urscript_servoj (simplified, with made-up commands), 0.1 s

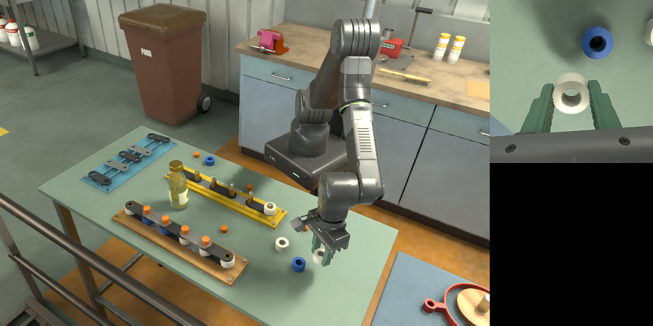R joints -52 47 76 0 57 66, 453 402 928, 0 0 -100, -23 -97 0, 34. Torso joints 478. Base. Camera 1015 736 1689, -52 -60 -61, -77 64 3
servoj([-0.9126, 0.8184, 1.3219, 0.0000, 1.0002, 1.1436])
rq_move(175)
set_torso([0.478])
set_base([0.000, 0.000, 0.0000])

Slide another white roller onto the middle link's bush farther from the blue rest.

servoj([-0.8735, 0.7256, 1.3803, 0.0002, 1.0359, 1.1305])
rq_move(255)
